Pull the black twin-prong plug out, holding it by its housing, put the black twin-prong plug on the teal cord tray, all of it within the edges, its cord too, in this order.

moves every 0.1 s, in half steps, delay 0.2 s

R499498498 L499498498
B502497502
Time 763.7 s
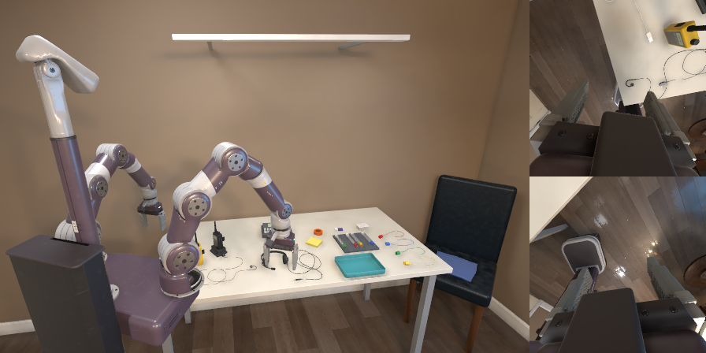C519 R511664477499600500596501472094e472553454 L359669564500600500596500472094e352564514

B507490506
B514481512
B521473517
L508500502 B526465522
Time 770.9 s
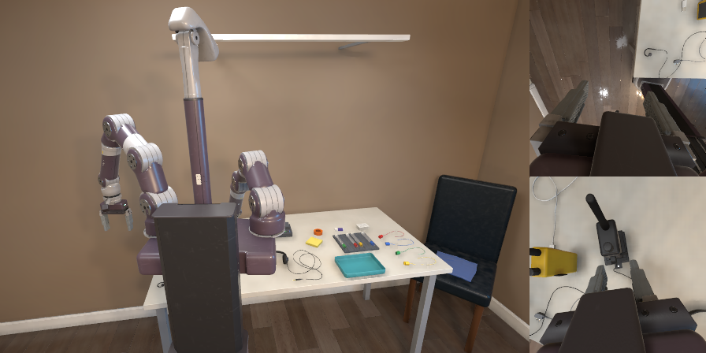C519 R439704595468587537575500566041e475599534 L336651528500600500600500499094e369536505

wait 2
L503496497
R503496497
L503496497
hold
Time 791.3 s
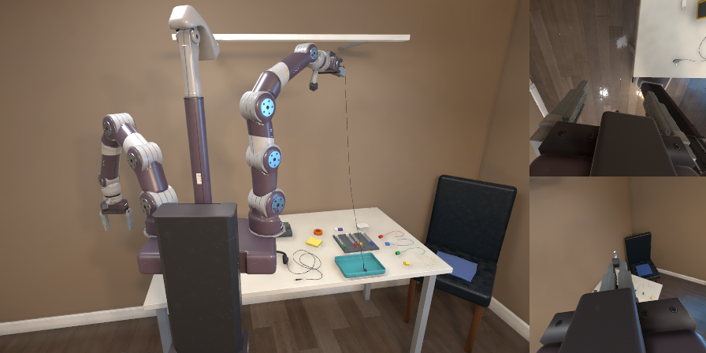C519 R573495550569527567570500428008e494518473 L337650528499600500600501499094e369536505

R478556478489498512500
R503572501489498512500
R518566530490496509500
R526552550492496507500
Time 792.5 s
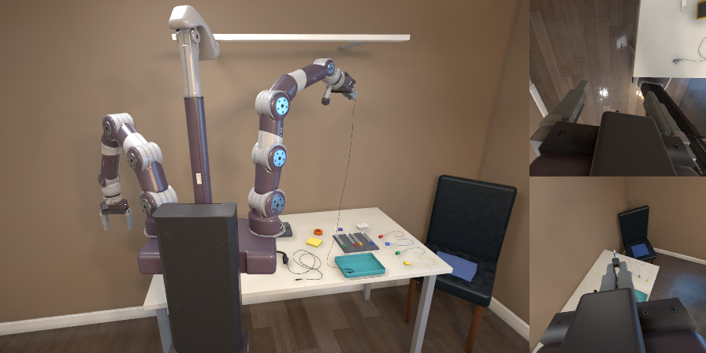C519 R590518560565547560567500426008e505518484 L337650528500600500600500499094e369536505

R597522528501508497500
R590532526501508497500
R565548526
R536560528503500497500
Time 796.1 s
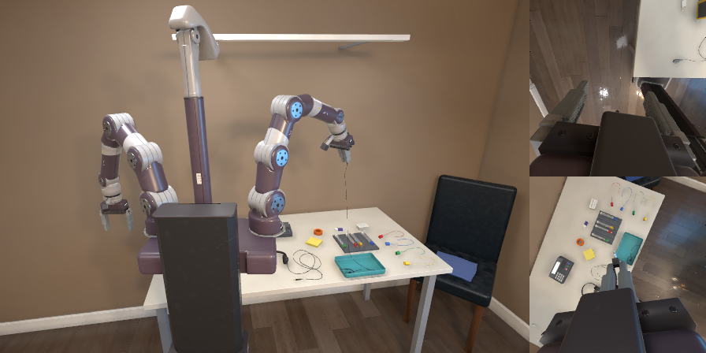C519 R588586559536588532567500426008e518522495 L337650528499600500600501499094e369536505

R486536595501484502500
R492540587501486502500
R496526554
R500506519502496499500
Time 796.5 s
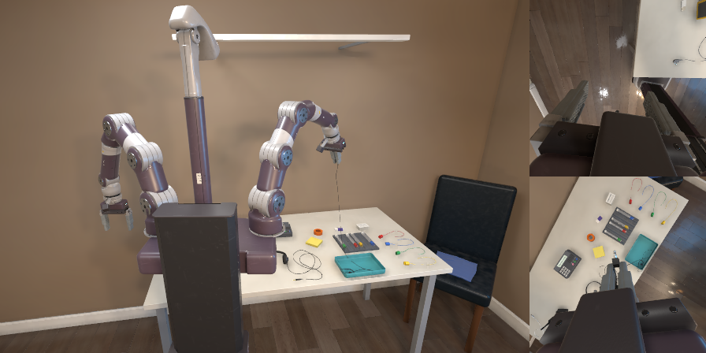C519 R583595582529589535578500437008e524528508 L337650528500600500600500499094e369536505

hold
hold
hold
hold
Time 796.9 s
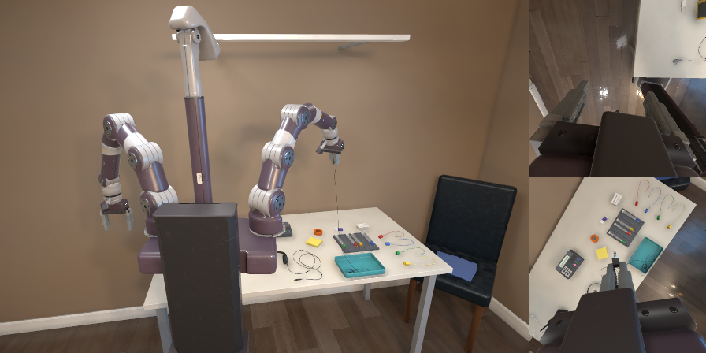C519 R583597587528589536579500439008e526531513 L337650528499600500600501499094e369536505

R500500500
hold
R499498498
hold
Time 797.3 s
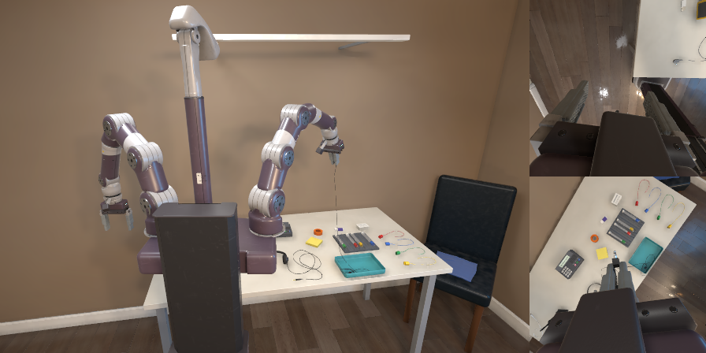C519 R583597587528589536579500439008e526531513 L337650528500600500600500499094e369536505

hold
hold
hold
hold
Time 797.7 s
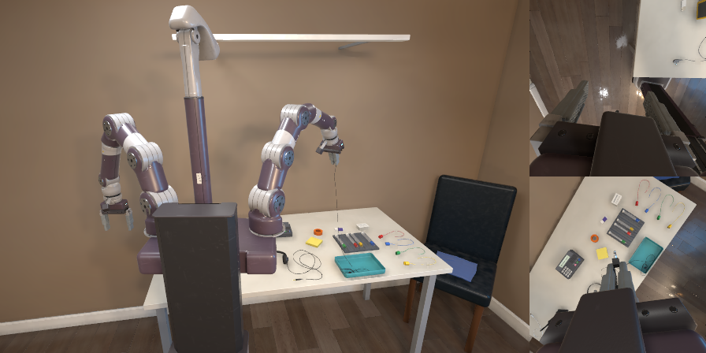C519 R583597587528589536579500439008e526531513 L337650528500600500600500499094e369536505

hold
hold
hold
hold
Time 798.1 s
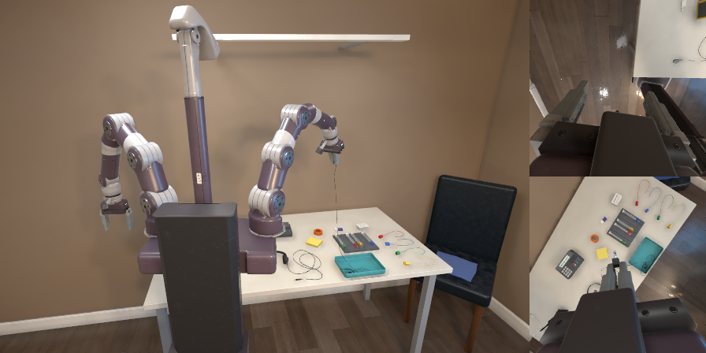C519 R583597587528589536579500439008e526531513 L337650528500600500600500499094e369536505

hold
hold
hold
hold
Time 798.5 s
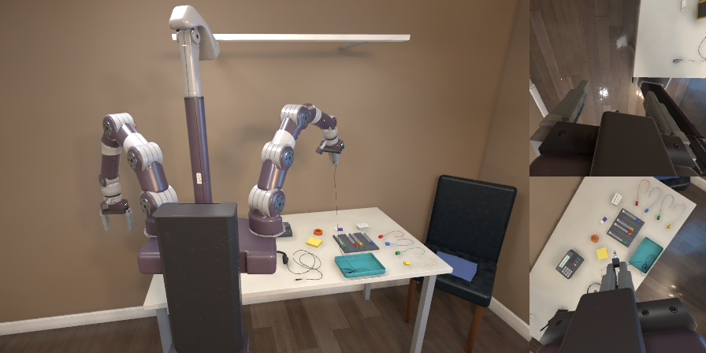C519 R583597587528589536579500439008e526531513 L337650528500600500600500499094e369536505

hold
R530528501499504503500
R561554502497510503500
R579558483497514503500
R580548462498516501500
R580542449500518500500
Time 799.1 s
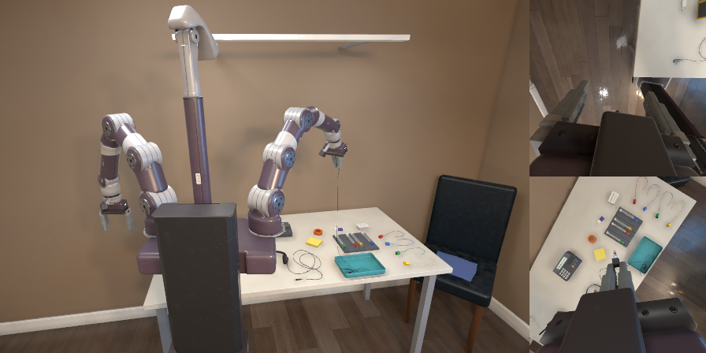C519 R589603588527590534577500437008e531535516 L336651528500600500600500499094e369536505

R580536447500518500500
R583536459499518498500
R590540472501516497500
R593542483503514495500
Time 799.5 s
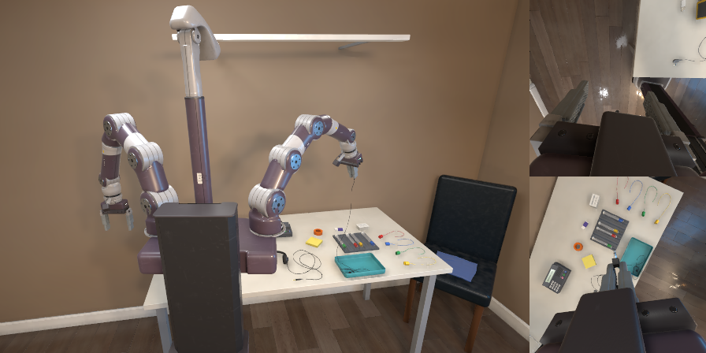C519 R606613579530591529569501428008e541542517 L337650528500600500600500499094e369536505

R593542487503512495500
R589544482503512495500
R585544469503514495500
R572544448501516497500
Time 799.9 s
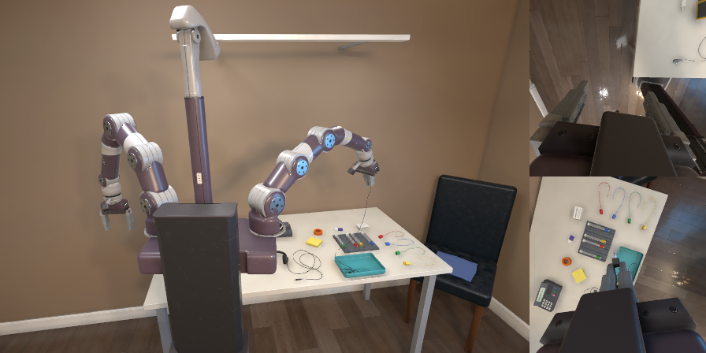C519 R624621575533590527562500421008e553555519 L337650528500600500600500499094e369536505

R557540429500516500500
R543536417497516503500
R530536411495516506500
R517542409496516508500
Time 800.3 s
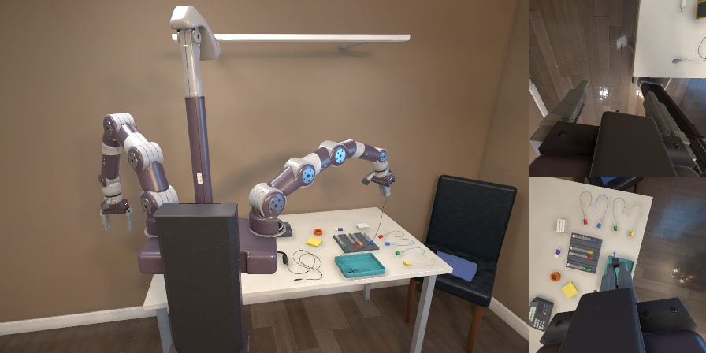C519 R642632565537590523552501415008e563567516 L337650528499600500600501499094e369536505

R502546420496514508500
R478552465496504508500
R457558518495494506500
R449550558495486506500
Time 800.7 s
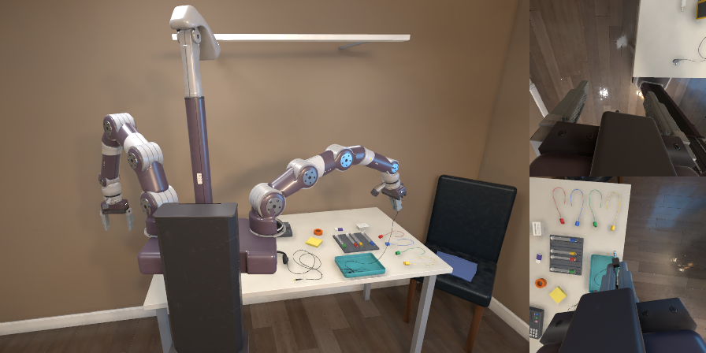C519 R646642547534592517542501409008e567568509 L337650528499600500600501499094e369536505

R452534580497484505500
R454528586499482503500
R458526587502482499500
R458524587503482497500
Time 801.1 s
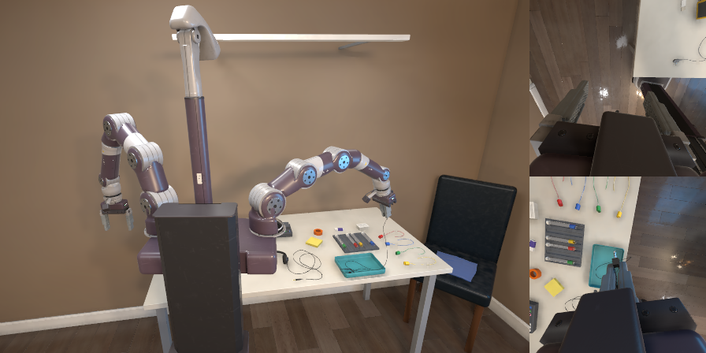C519 R637653557529594516549500413008e565572515 L337650528499600500600501499094e369536505

R456524585503482497500
R453526584503482497500
R451528583505484496500
R447532578504484499500
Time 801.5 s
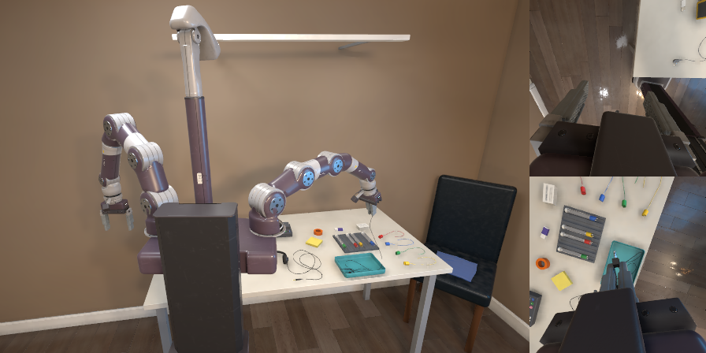C519 R628659576527594520561500420008e561579525 L337650528499600500600501499094e369536505

R441536567500484500500
R432542545497484505500
R424548518492488509500
R424544480487492512500
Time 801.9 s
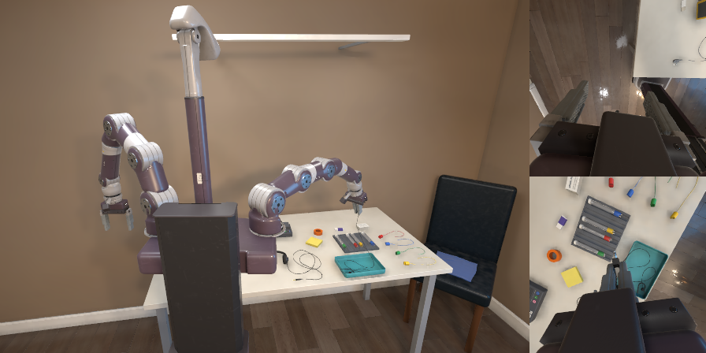C519 R618666591526594524569500427008e556588534 L337650528499600500600501499094e369536505

R431538448484496516500e490464503 Le502500499
R438530431484500516500
R444526423486502515500
R448526416489504512500
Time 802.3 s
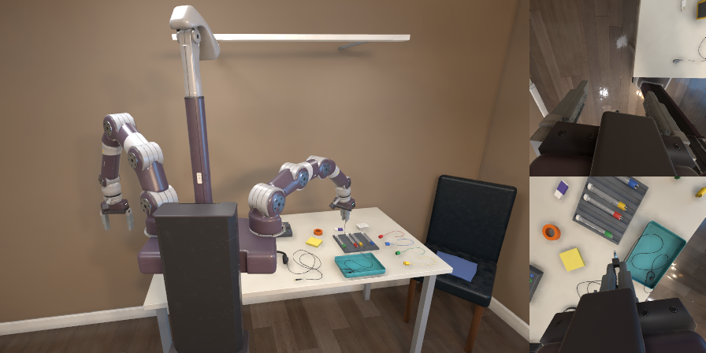C519 R602676593518597519574500433008e552585537 L337650528499600500600501499094e369536505

R450524415490504509500
R451524413492504507500
R453526412494506506500
R458536415497508503500
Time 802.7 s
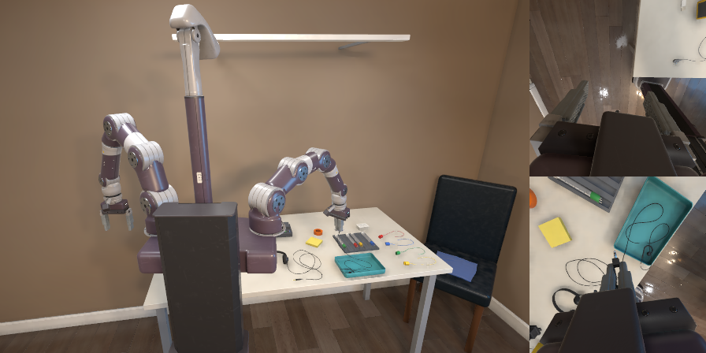C519 R589683574508599509573500432008e551576533 L337650528499600500600501499094e369536505

R468546426500508500500
R499550477501504497500
R530546535503498497500
R545540563506496494500
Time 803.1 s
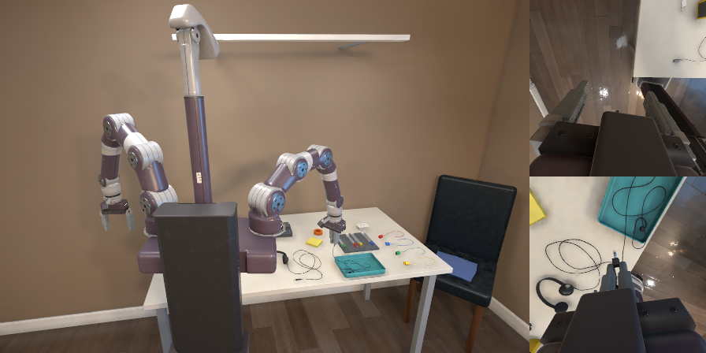C519 R580692556507600507569500428008e552573529 L337650528500600500600500499094e369536505

R553534575511496488500
R557528574514498485500
R558526570516498484500
R564526564518500484500
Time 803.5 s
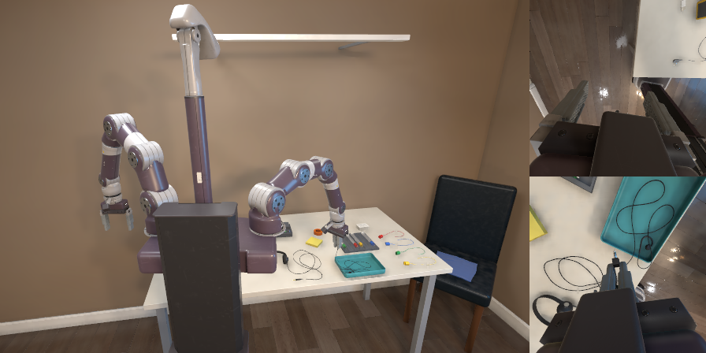C519 R588701568511599511571500429008e554587533 L337650528499600500600501499094e369536505

R570530555519502481500
R576534528519506481500
R580538495517510482500
R571538459514514485500
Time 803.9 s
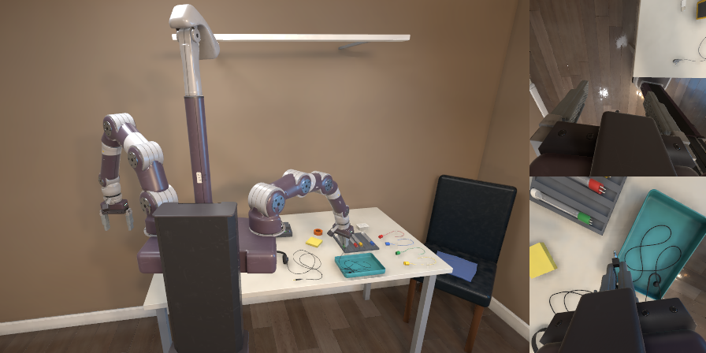C519 R600707580520596520571500429008e555605534 L337650528500600500600500499094e369536505

R556536432508516491500
R536542421503516495500
R519546422501514497500
R507530449501508497500
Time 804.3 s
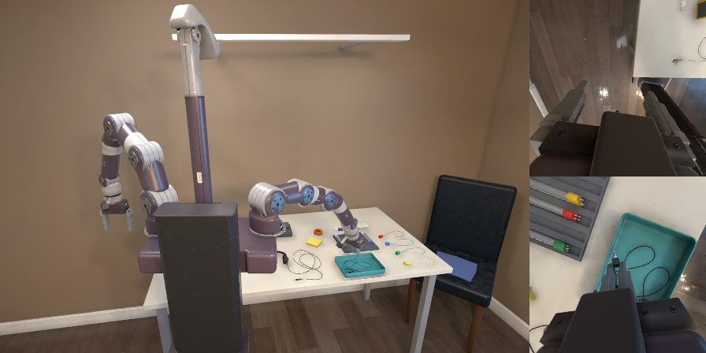C519 R617717575532591527564501423008e559618527 L337650528499600500600501499094e369536505

hold
hold
R499498498
hold
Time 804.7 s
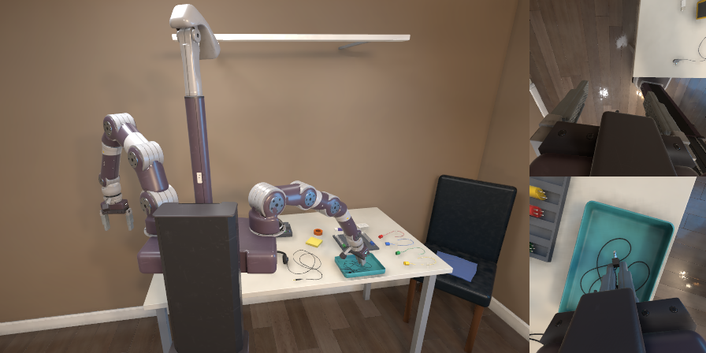C519 R620724564536590526559500419008e561621522 L337650528499600500600501499094e369536505

hold
R499498498500502500512
hold
R499498498500500500500
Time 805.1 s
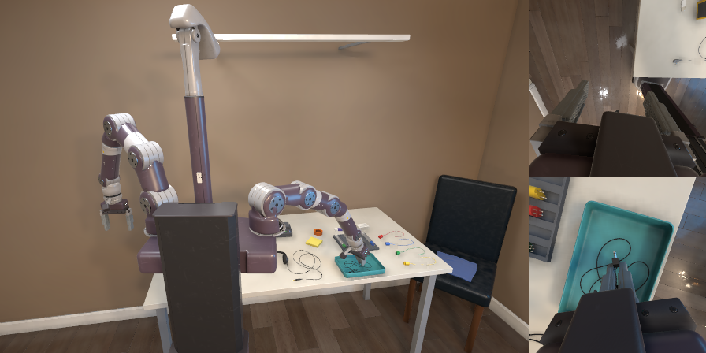C519 R620724564536590526559500419008e561621522 L337650528499600500600501499094e369536505

hold
R497494497
R492480494
R486466490
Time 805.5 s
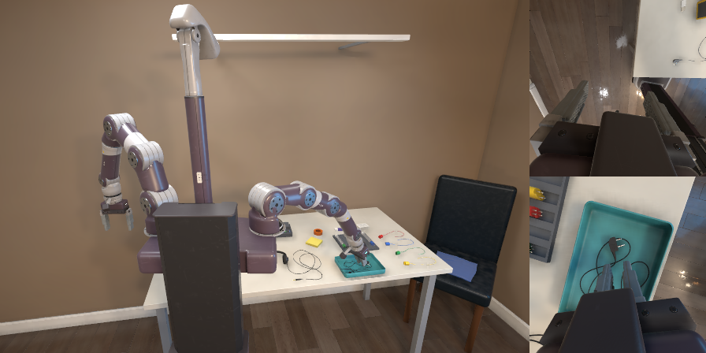C519 R620724564536590526558500419020e561622522 L337650528499600500600501499094e369536505

R476458484
R465458482499504504500
R455472478495514510500
R450492476492524515500
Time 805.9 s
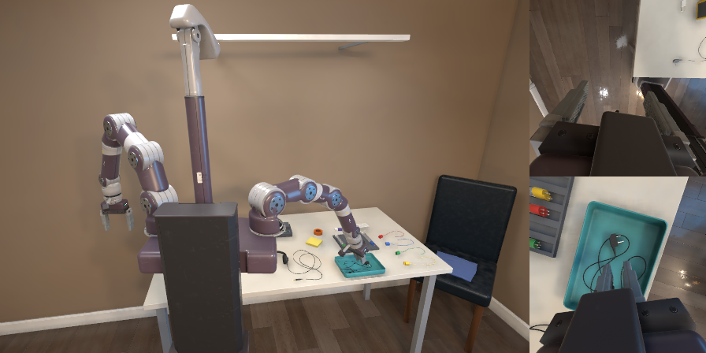C519 R617718562536590526558500419020e562611523 L337650528499600500600501499094e369536505

R448506475488530516500
R445512478489530518500
R445514480491526518500
R450514480492522515500
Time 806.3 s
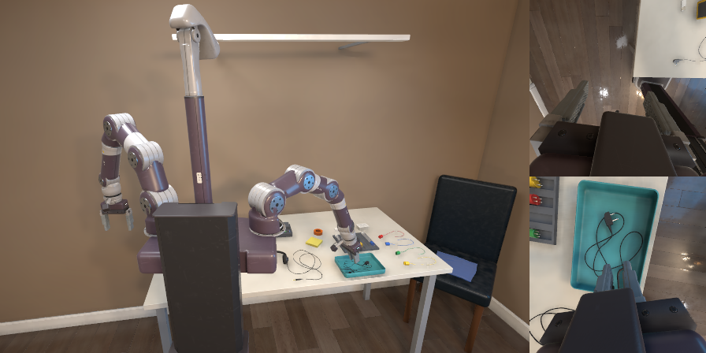C519 R606716558530594516545501411020e558605524 L337650528499600500600501499094e369536505

R464510484495518510500
R474506490496514508500
R486502494
hold
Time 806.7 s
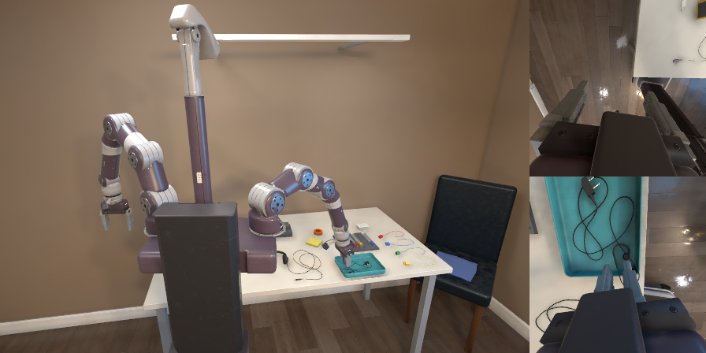C519 R596719554522597507529500404020e555604526 L337650528499600500600501499094e369536505

R499498496
hold
R499500498
R502510499
R504518501501500502500
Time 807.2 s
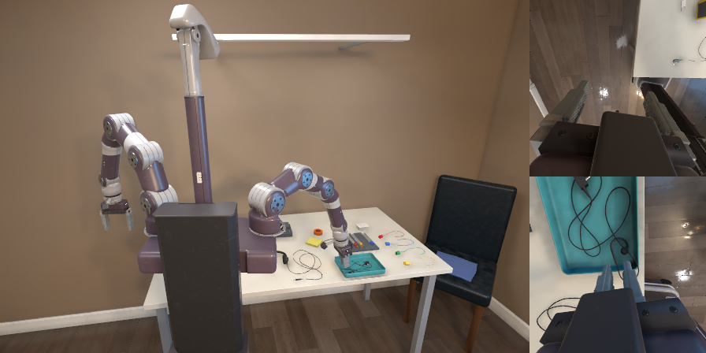C519 R594719553520598505526500403020e555604526 L337650528499600500600501499094e369536505

R507524502
R507526502
R506524500
R504522499
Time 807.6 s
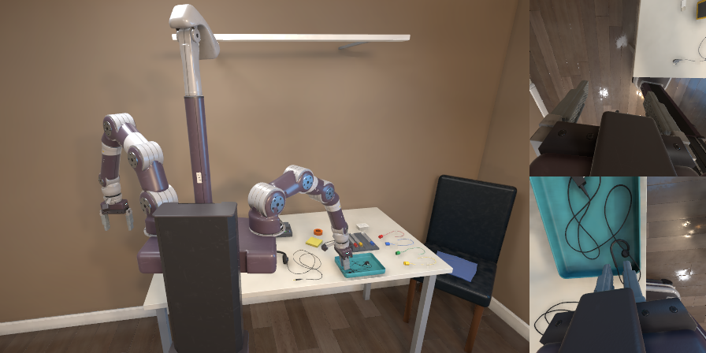C519 R595722554519598505525500403020e555609526 L337650528500600500600500499094e369536505

R501524497500498500500
hold
hold
R501524496498500501480
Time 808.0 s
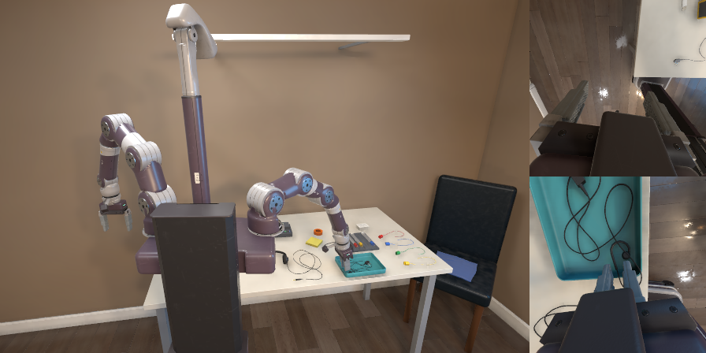C519 R596724554520598507526501403020e556611526 L336651527500600500600500499094e369536505

hold
hold
hold
R500524494
